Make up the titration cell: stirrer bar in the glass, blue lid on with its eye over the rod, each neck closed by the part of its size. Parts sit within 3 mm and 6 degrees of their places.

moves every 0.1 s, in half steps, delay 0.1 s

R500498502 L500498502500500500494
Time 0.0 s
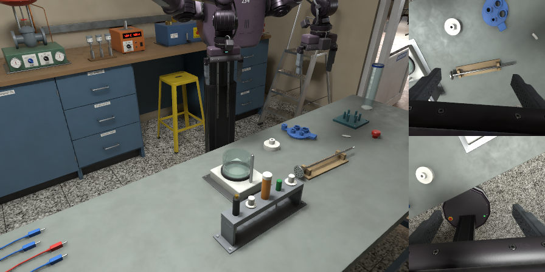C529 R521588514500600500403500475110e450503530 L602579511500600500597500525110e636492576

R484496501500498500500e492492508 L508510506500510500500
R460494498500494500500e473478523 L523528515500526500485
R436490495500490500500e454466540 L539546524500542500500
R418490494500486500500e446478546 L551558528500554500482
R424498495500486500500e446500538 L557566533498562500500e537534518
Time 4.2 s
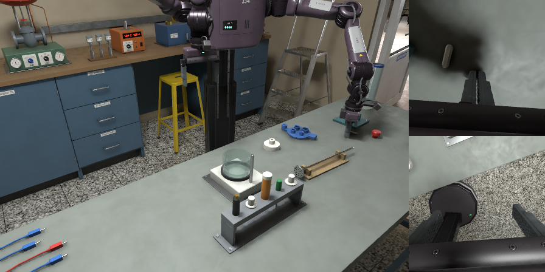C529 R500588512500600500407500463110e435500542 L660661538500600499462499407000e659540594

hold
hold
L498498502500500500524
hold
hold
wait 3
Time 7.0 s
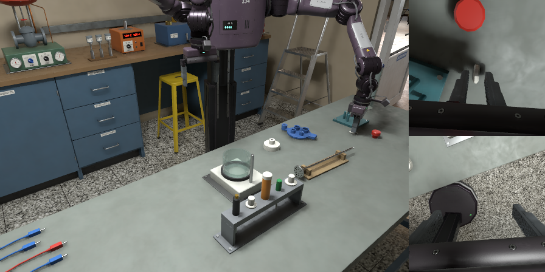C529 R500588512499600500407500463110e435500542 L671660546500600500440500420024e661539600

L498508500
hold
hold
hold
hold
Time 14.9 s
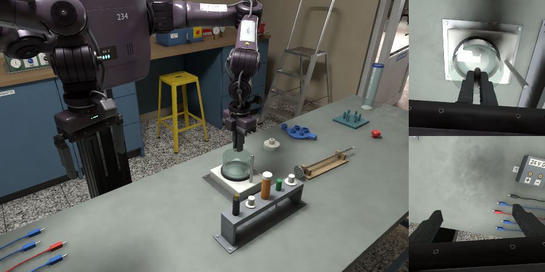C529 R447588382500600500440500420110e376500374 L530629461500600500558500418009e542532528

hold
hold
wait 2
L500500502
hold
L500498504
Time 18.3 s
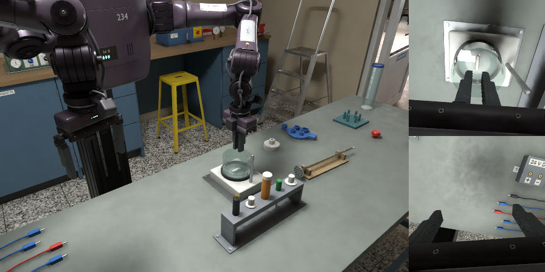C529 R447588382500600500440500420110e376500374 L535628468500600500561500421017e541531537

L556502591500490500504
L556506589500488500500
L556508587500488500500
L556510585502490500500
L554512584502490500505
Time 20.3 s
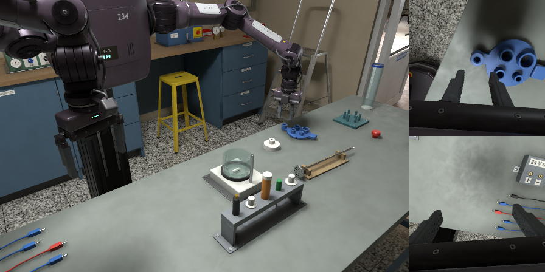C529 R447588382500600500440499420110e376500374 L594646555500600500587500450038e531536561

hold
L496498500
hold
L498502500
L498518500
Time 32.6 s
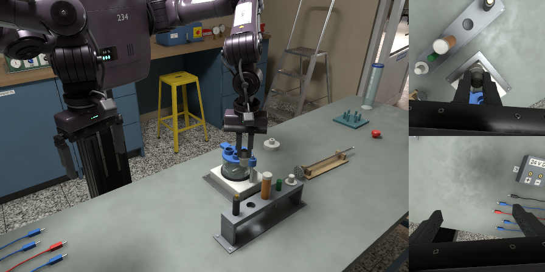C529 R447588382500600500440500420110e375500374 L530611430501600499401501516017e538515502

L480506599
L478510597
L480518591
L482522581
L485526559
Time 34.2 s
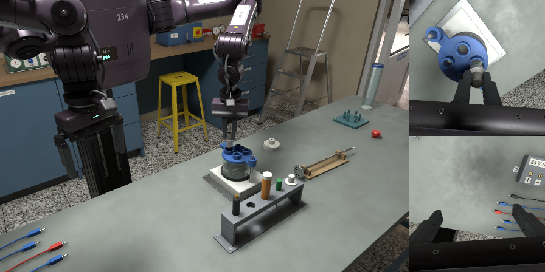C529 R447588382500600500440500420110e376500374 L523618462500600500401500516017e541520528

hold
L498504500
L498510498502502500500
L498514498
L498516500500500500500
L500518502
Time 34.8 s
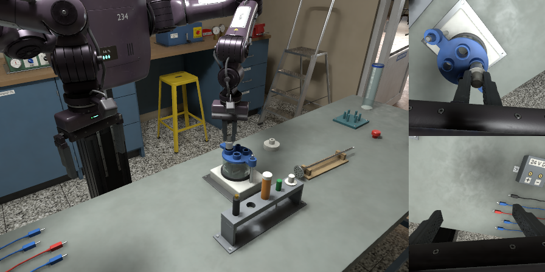C529 R447588382500600500440500420110e376500374 L523621461500600501401500517017e541521526

L500518502
L498520502
L498520502
L498512502
hold
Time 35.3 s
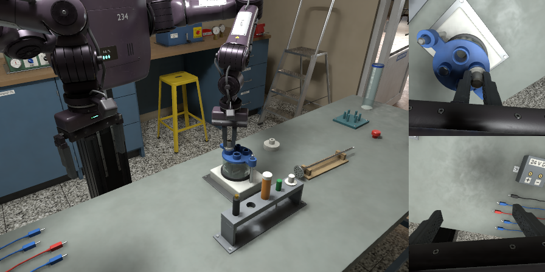C529 R447588382500600500440500420110e376500374 L523626461500600501401500517017e542524525

hold
L498500502500500500510
hold
hold
hold
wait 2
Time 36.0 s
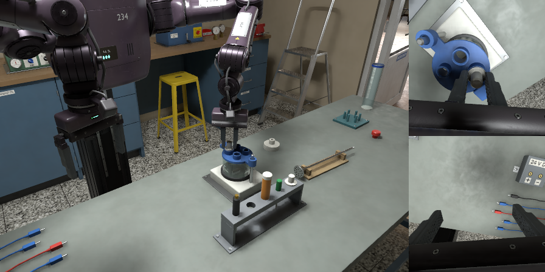C529 R447588382500600500440500420110e376500374 L523626461500600501401500517027e542524525

L498492502
L498480502e498486496
L500468500
L500458500
L511458486
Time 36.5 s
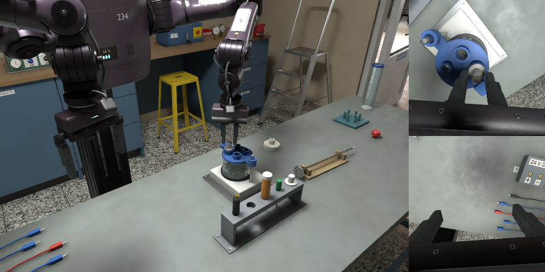C529 R447588382500600500440500420110e376500374 L524619461500600500401500517027e541520526

L534466461
L553480440
L559494431
L559508429
L559514429e491504426
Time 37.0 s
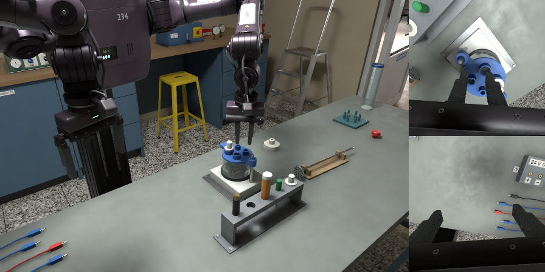C529 R447588382500600500440500420110e376500374 L538617443499600501401499517027e540519513

L559516431498500500500e487506425
L561518431
L557524434
L553530438
L542532452
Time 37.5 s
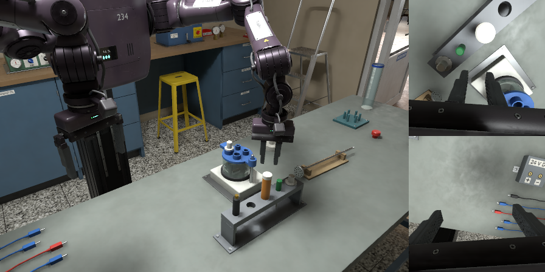C529 R447588382500600500440500420110e376500374 L553623426499600501401499517027e535523492

L527530469
L515520487
L504508498
hold
hold
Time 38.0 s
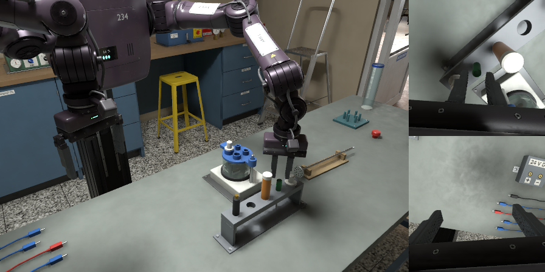C529 R447588382500600500440500420110e375500374 L557628421499600500401499517027e532528486

L500498502
hold
hold
L498516504
L498534504
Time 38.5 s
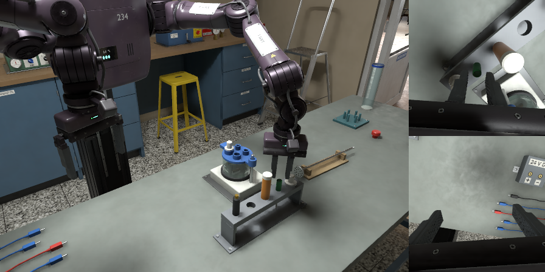C529 R447588382500600500440500420110e375500374 L557630421499600500401499517027e532528485

L500538504
L500534504500500498473
L500520504
L498508504498500500500
hold
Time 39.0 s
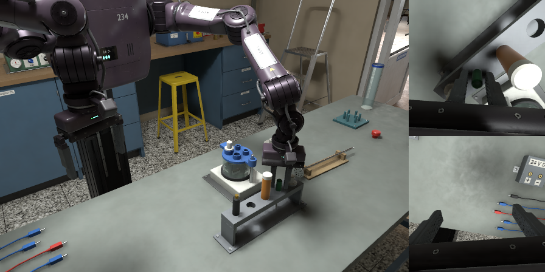C529 R447588382500600500440500420110e375500374 L557637421500600500401500517016e531533484

hold
L500498502
hold
hold
hold
L498482504
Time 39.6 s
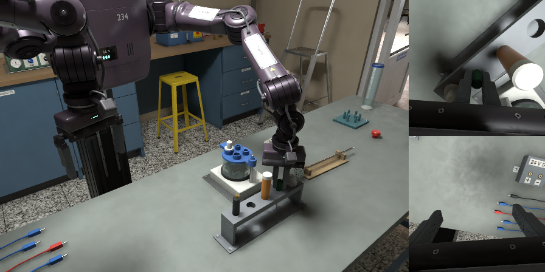C529 R447588382500600500440500420110e375500374 L557637421500600500401500517015e531533484

L498462504
L498444504
L500434504
L498428504
L496424506
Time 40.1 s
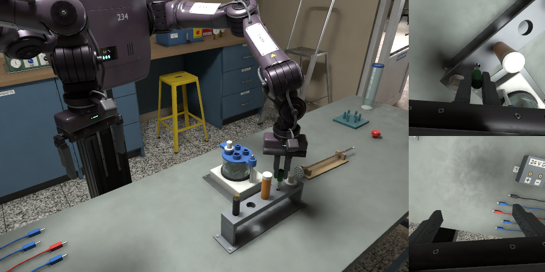C529 R447588382500600500440500420110e375500374 L557624421500600499401500517015e533524488

L489418518
L481412533
L467424559
L459442578e515454577
L450464590e510458583
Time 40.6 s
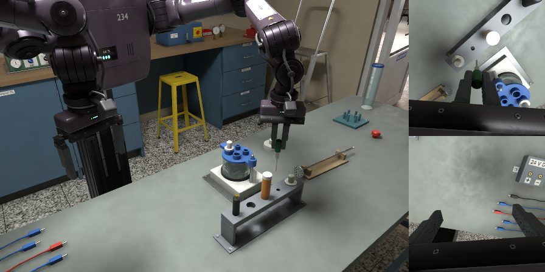C529 R447588382500600500440500420110e375500374 L552603430500600499401501517015e537511504

L446480596e508476586
L446494598e508498586
L446504596e504506584
L446514590
L450522584
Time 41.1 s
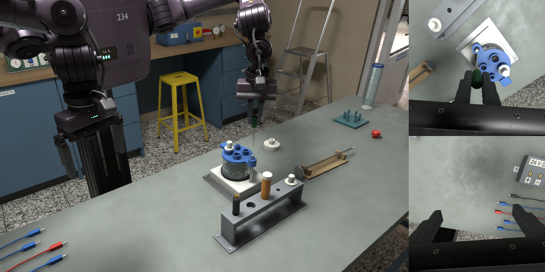C529 R447588382500600500440500420110e376500374 L537600458500600499401500517015e539509529

L463526562
L476528539
L489518518
L496506506
hold
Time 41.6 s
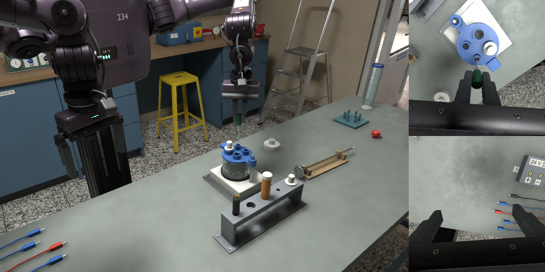C529 R447588382500600500440500420110e376500374 L532606467500600499401500517015e538513537

hold
L498506502
L498516502
L498526502
L498530502
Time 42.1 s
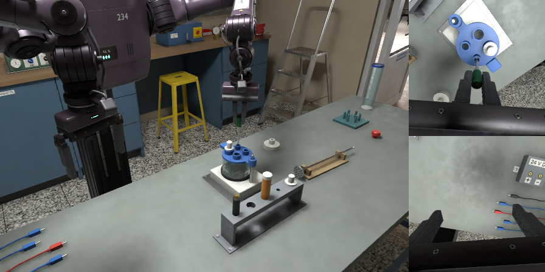C529 R447588382500600500440500420110e376500374 L531609467500600500401500517015e539514537

L498538502
L498544500
L498538502
L498526502
L498520500
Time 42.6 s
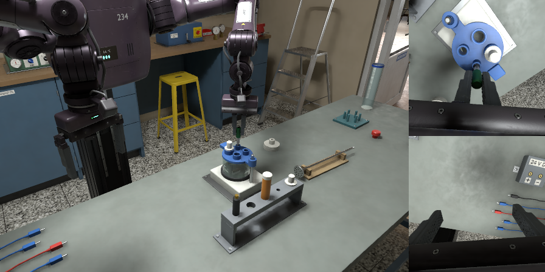C529 R447588382500600500440500420110e376500374 L531619468500600500401500517015e540518534

L498522502
L498524502e503520488
L498524500e504522492
L500514502
L500504502
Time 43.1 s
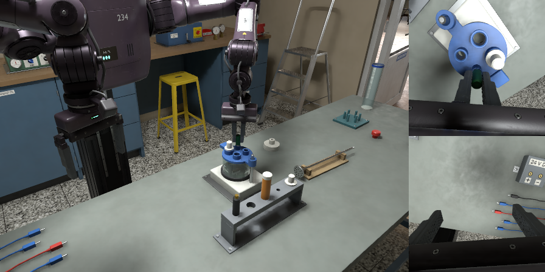C529 R447588382500600500440500420110e376500374 L531625467500600500401500517015e541522533

hold
hold
L498502502502500500510
hold
hold
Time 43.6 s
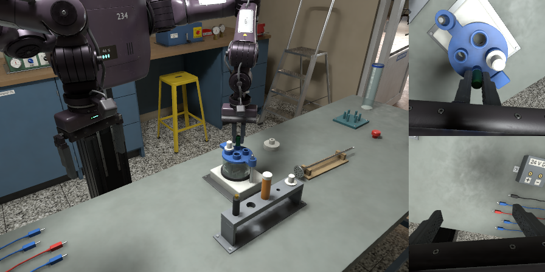C529 R447588382500600500440500420110e376500374 L531625467500600500401500517015e541522532

hold
L500496502
L498484502
L498470502
L498456502
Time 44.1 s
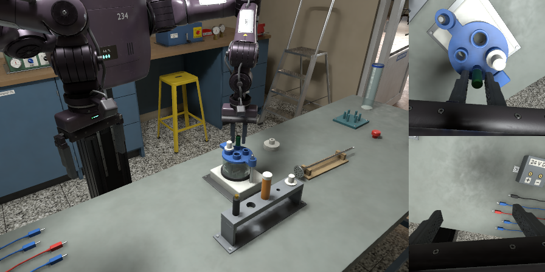C529 R447588382500600500440500420110e376500374 L531622467500600500401500517025e541521533

L498450496
L494456462
L489470425500500500500
L488484403
L489496397500500500503e495488394
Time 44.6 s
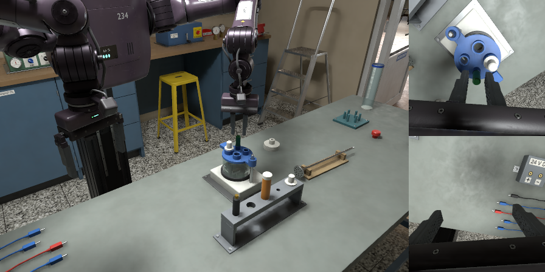C529 R447588382500600500440499420110e376500374 L530613457500600500401500517025e541517521

L487502397
L486502399498500500504
L486506401498500500500
L488508401498500500505
L488512399
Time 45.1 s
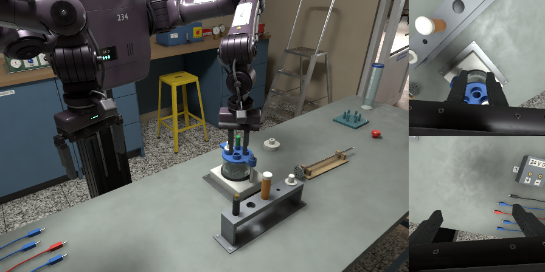C529 R447588382500600500440500420110e375500374 L527615425499600500401499517030e535518494

L488512399
L488514405
L490516413
L493516434
L496514458
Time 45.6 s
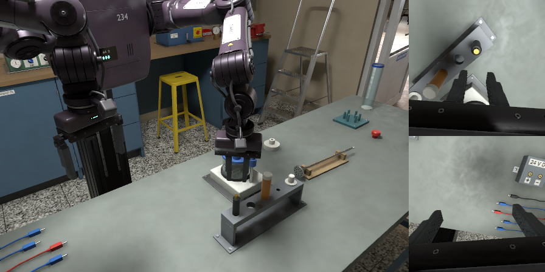C529 R447588382500600500440500420110e375500374 L523619400499600500401499517030e521524471

L499508482
L500502498
hold
hold
hold
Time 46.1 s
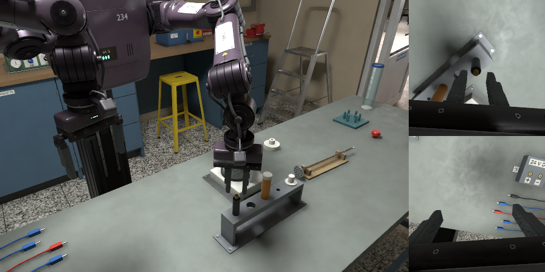C529 R447588382500600500440500420110e376500374 L523620397499600500401500517030e518525468

hold
hold
L502500506
hold
hold
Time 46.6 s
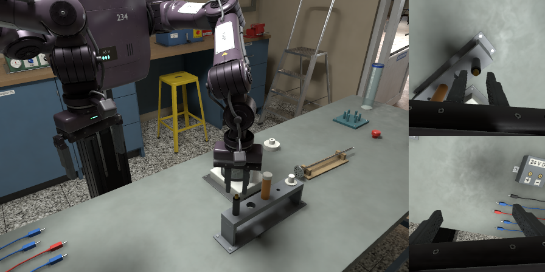C529 R447588382500600500440500420110e375500374 L524621397500600500401500517030e518525468

hold
hold
L498520506
L500544506
L500554504
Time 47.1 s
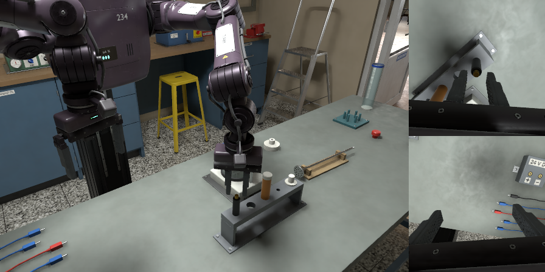C529 R447588382500600500440500420110e375500374 L524627398500600500401500517030e518528468

L500546502500500498470
L498528504
L500510504
hold
hold
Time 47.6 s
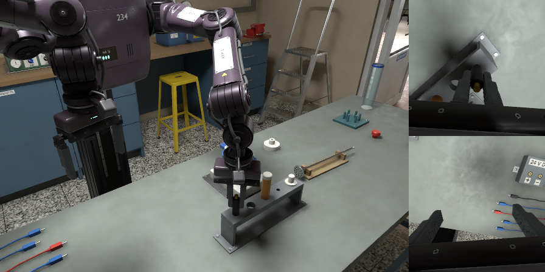C529 R447588382500600500440500420110e375500374 L524632397500600500401500517018e516532466

hold
hold
hold
L500482504
L500460504
L498440504
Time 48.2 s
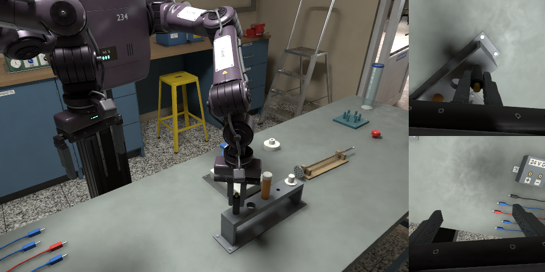C529 R447588382500600500440500420110e376500374 L524627397501600500401501517018e517530467

L498428506
L498420506
L500420510
L504428534
L513436565e534440554
